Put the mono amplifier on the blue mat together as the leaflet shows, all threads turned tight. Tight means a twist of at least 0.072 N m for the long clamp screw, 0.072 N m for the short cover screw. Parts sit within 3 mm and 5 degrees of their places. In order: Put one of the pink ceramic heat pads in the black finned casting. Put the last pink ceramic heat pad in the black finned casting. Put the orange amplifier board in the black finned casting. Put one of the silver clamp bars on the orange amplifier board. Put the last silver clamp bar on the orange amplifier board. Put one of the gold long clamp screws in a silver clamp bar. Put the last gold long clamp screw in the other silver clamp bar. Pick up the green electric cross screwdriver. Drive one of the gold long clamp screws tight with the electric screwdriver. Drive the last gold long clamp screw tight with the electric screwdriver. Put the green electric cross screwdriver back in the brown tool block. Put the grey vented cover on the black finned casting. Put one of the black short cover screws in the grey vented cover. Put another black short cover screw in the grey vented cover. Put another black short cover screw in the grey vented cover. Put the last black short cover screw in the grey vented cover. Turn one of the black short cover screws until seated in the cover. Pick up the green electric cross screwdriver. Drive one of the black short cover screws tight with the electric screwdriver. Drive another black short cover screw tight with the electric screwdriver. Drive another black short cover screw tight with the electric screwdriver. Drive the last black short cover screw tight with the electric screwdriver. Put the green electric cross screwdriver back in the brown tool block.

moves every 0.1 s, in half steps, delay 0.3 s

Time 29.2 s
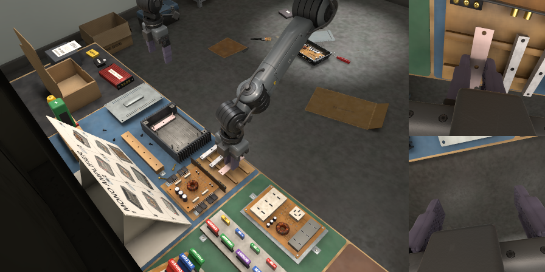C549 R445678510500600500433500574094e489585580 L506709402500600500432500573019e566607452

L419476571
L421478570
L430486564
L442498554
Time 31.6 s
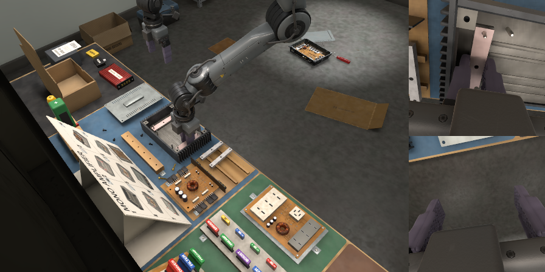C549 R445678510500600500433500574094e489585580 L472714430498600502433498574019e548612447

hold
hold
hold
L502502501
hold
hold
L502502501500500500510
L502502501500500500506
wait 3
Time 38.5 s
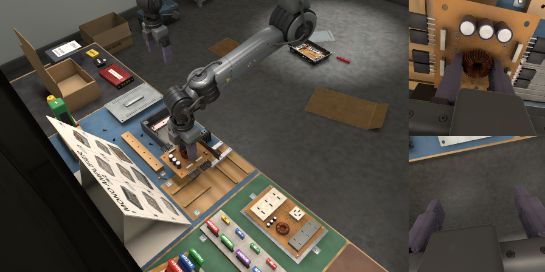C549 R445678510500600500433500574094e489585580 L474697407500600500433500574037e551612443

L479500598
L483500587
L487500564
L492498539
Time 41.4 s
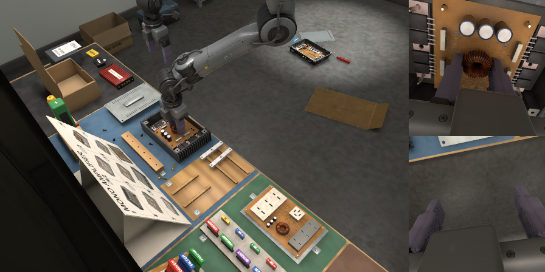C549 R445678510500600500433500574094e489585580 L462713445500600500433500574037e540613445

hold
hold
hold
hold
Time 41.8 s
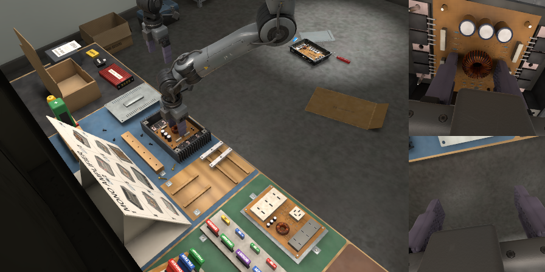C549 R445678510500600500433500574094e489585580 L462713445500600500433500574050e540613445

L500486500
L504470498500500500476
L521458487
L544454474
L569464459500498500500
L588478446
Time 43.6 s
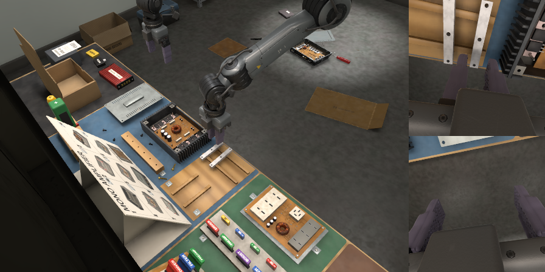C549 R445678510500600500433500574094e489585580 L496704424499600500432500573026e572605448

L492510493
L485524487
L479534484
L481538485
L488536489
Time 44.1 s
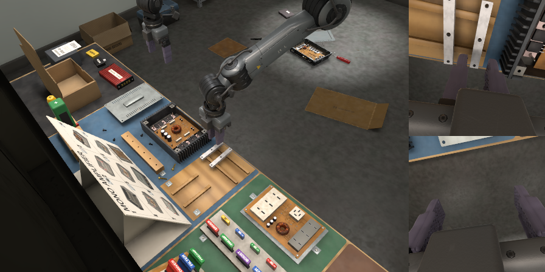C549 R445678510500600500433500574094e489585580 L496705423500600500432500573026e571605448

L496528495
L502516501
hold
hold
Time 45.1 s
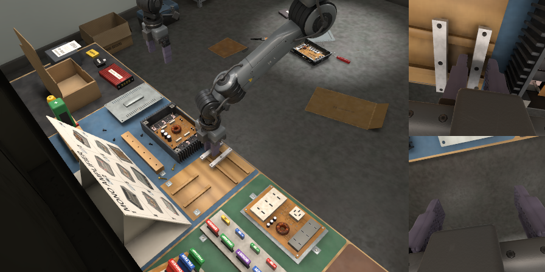C549 R445678510500600500433500574094e489585580 L492715420500600500432500573026e563609446

hold
L500500500500500500495
hold
hold
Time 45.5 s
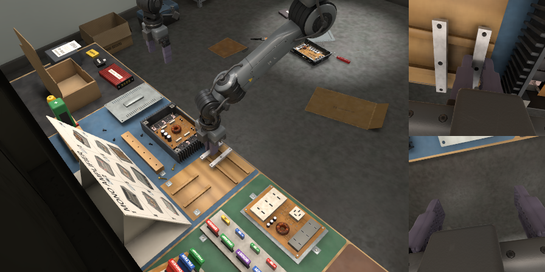C549 R445678510500600500433500574094e489585580 L492715420500600500432500573014e563609446

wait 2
L500486500
L499468502
L489446512
L474434526
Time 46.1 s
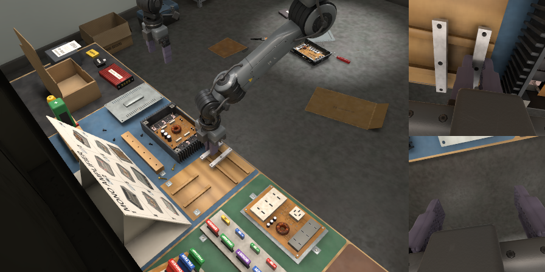C549 R445678510500600500433500574094e489585580 L492715420500600500432500573013e563609446

L449452549
L428478570
L417490582500502500500
L416492584
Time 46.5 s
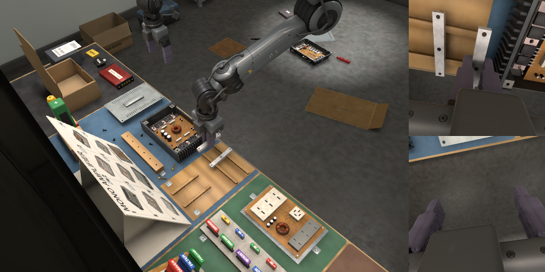C549 R445678510500600500433500574094e489585580 L489704423499600500432500573013e567607447

L417492582
L418492580
L425496575
L437504563
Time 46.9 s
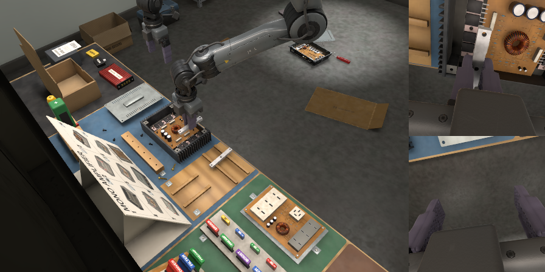C549 R445678510499600500433500574094e489585580 L472701440500600500433500574013e556611442

L462516538
L488524514
L502518501
hold
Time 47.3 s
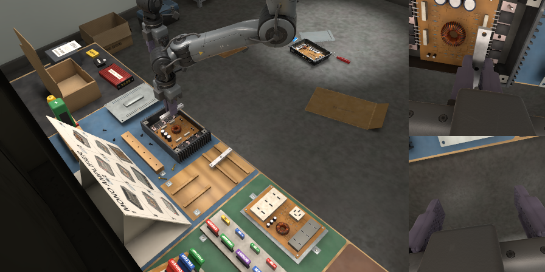C549 R445678510499600500433500574094e489585580 L456700456500600500433500574013e539613444

L500500500
hold
L498502499
L486506497
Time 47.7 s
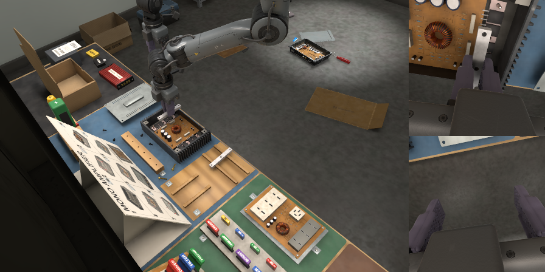C549 R445678510499600500433500574094e489585580 L454704458500600500433500574013e536613446

L472510496
L466512495498502499500
L472514493
L481512496
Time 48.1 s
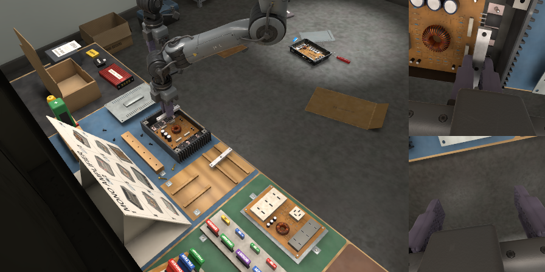C549 R445678510500600500433500574094e489585580 L453705457500600500433500574013e535613446

L496510500
L500514500
L501518498
L500518500
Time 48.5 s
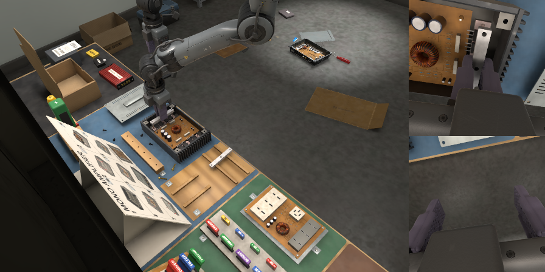C549 R445678510499600500433500574094e489585580 L447707456500600499433501575013e527612447

L500516500
L500510500
hold
hold
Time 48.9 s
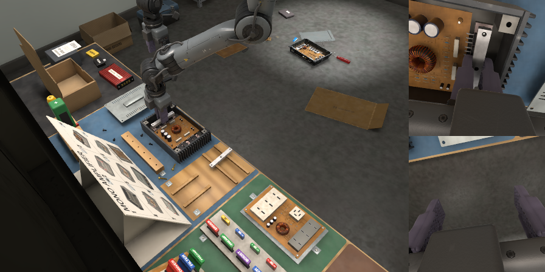C549 R445678510499600500433500574094e489585580 L448711456500600499433501574013e525612448

L500500500500500500510
L500500500500500500509
hold
hold
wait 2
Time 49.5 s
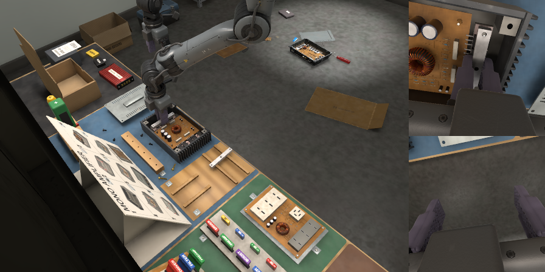C549 R445678510500600500433500574094e489585580 L447712456500600499433501575017e525612448

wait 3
L500486500
L506474497500500500503
L531472478
L559476457500498500500
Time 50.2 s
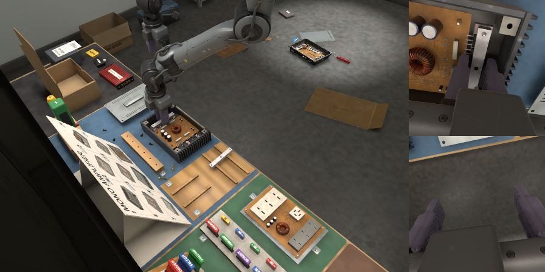C549 R445678510500600500433500574094e489585580 L447712456500600499433501574022e525612448

L581482442500496500500
L589486436e597496479
L591488432500498500500e595490482
L591488432500496500500
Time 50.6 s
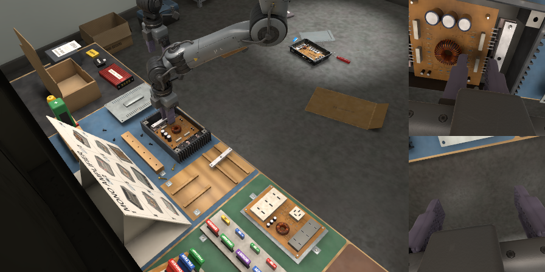C549 R445678510500600500433500574094e489585580 L456706450500600499433500574025e535613445

L592488435
L591488437500498500500
L590488434501498498500
L589488436501496498500
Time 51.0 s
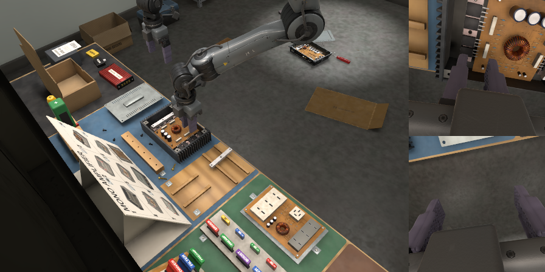C549 R445678510500600500433500574094e489585580 L477703435500600500431500572025e556611443

L582494441
L570504450
L539516472
L512524491
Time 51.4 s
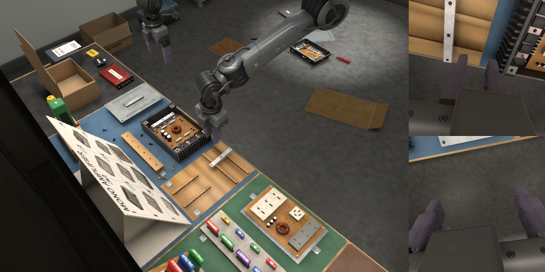C549 R445678510500600500433500574094e489585580 L497700421500600500429500571025e571605448

L500518500
hold
hold
hold
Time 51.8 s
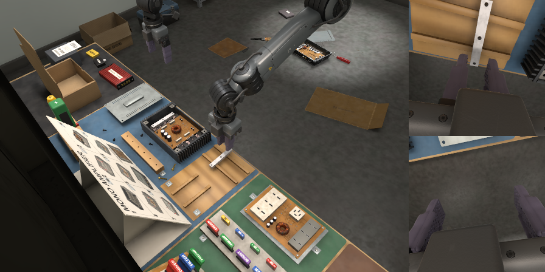C549 R445678510499600500433500574094e489585580 L504704416500600500429500571025e574603452

L493510492
L486524485
L480534482498498499500
L482538483
L488536489
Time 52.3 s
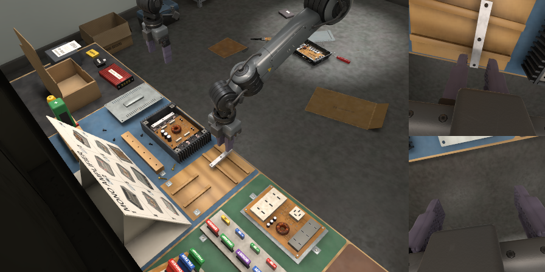C549 R445678510500600500433500574094e489585580 L504705415500600500429500571025e573604451

L496528495
L502516501
hold
hold
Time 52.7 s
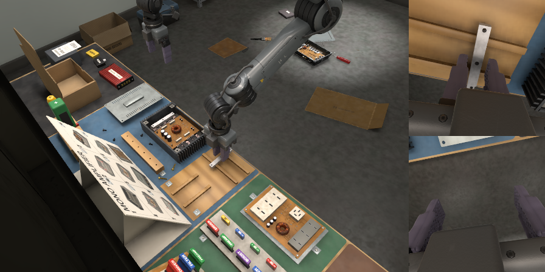C549 R445678510499600500433500574094e489585580 L500713412501600499429501570025e566607447

L500498500500500500494
hold
L500500500
hold
L498500499500500500494
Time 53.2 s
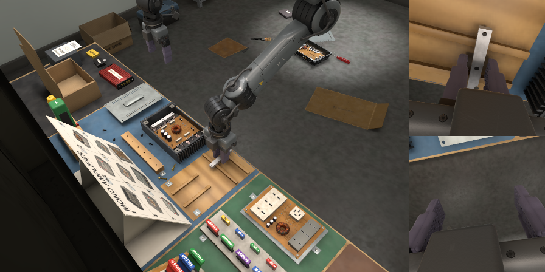C549 R445678510500600500433500574094e489585580 L500715412501600499429501570025e565608447

hold
L500500500500500500495
hold
hold
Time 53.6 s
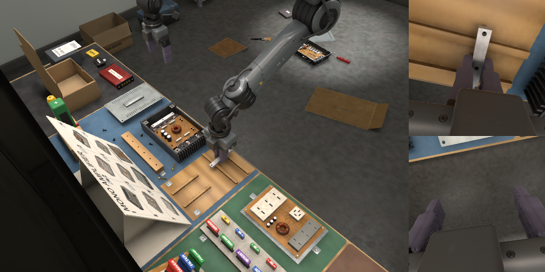C549 R445678510500600500433500574094e489585580 L500715412501600499429501570014e565608446

hold
L500488500
L498474503
L486458513500502500500
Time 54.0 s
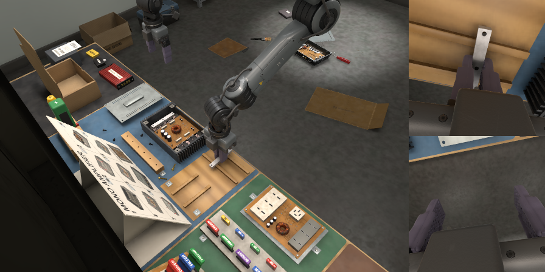C549 R445678510500600500433500574094e489585580 L500715412501600499429501570013e565608446

L472450525
L450458548500502500500
L432472563500504500500
L422478569500504500500
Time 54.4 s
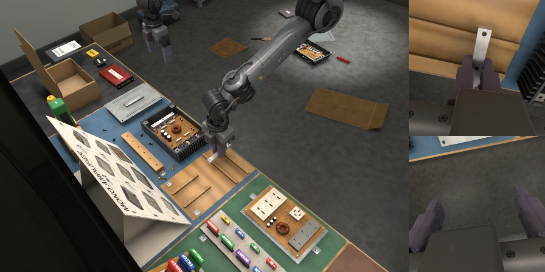C549 R445678510500600500433500574094e489585580 L498708414501600499429501571013e567607448

L425480568502504501500
L434488564502504501500
L445498552502504501500
L468512528
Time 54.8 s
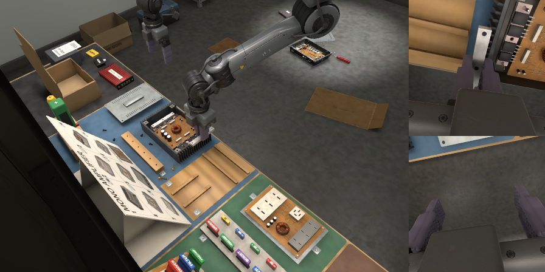C549 R445678510499600500433500574094e489585580 L483701427501600499431501573013e564608445

L491522508
L501516503
L502504501
hold
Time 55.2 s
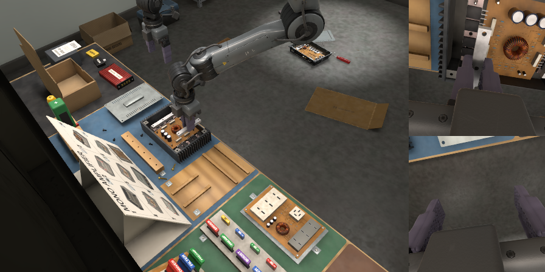C549 R445678510499600500433500574094e489585580 L473702436500600500433500574013e556611443

hold
L496506486
L492512473
L491514467497500501500
L491514472
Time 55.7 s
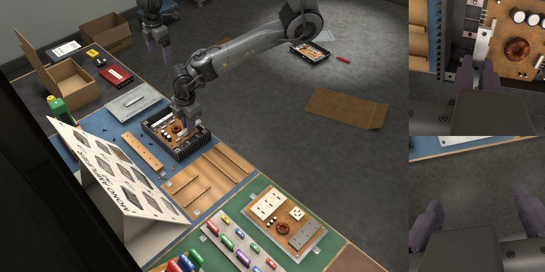C549 R445678510500600500433500574094e489585580 L474703436500600500433500574013e555611443

L495512481
L498510495
L502514501
L500518500
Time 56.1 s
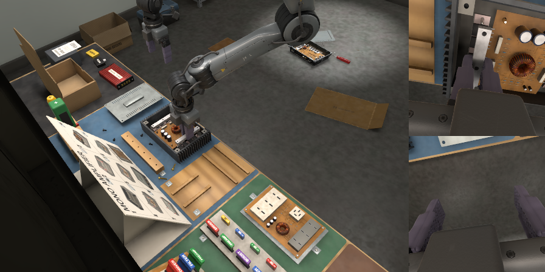C549 R445678510500600500433500574094e489585580 L472706430500600499433501574013e552612442

L498518499
L498516499
L500510500
hold
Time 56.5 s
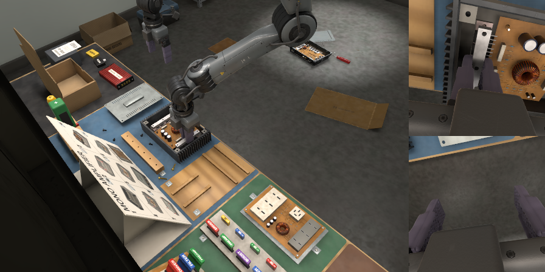C549 R445678510500600500433500574094e489585580 L472710430500600499433501574013e551612442

hold
L500500500500500500510
L500500500500500500509
hold
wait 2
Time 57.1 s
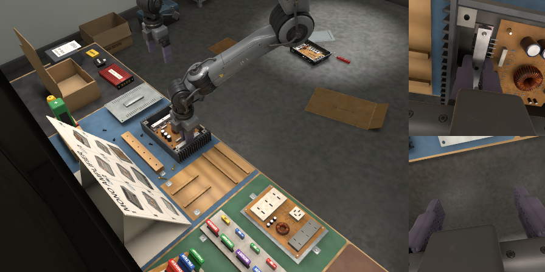C549 R445678510500600500433500574094e489585580 L472712429500600499433501574013e549612442

hold
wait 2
R494492494499498502460 L500486500
R486488485496498502460 L501466498500500500496
R461504460491494508460 L508442486498504503500
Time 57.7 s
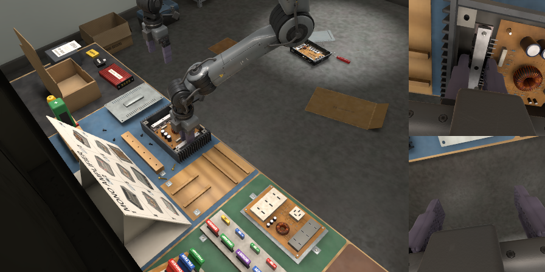C549 R445678510500600500433500574094e489585580 L472712429500600499433501574022e549612442

R438522435485488514500 L516426468493506508500
R422532419481484517500 L531432437487512518500e582478473
R417534414479484518460 L542448413481520526500
R424532416479484518460 L549460406480520528500
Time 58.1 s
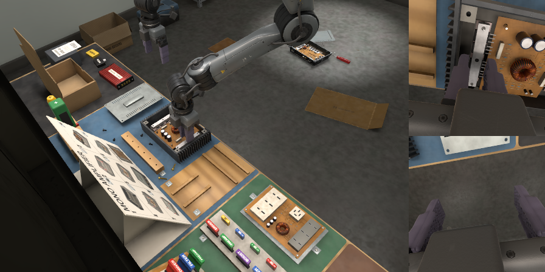C549 R441678506496600496431500573093e487587578 L472705428499600498434500575022e554611442

R428528427481486517464 L541464415484518525500
R446520449486490513500 L527474440487514518500
R469512466492494507500 L517484461491508511500
R486504485495498504500 L509492484494504506500
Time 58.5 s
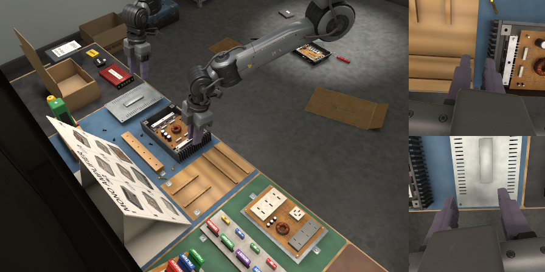C549 R424685488485597481423501564054e480598568 L481692412481597487443500582018e573605436

hold
R501500503500500500500 L500502500500500500500
hold
L500500500
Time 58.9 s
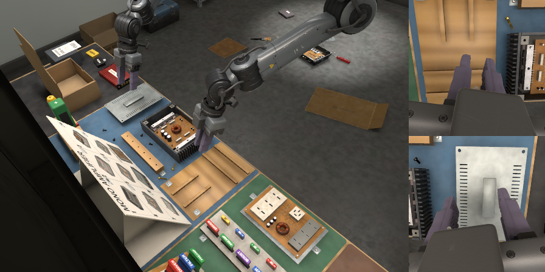C549 R415688479480594472420500560054e475602563 L485688402470594482449500586018e582600434

hold
hold
hold
B500504500
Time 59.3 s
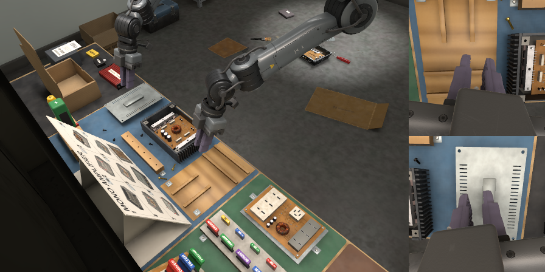C549 R415688479480594472420500560018e475602564 L485688402470594482449500586018e582600434

B500513500
B500521500
B500520500
hold
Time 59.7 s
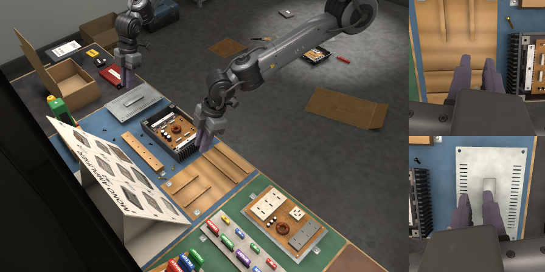C549 R416688479480594472420500560018e475602563 L486688402470594482449500586018e582600434

hold
hold
hold
hold
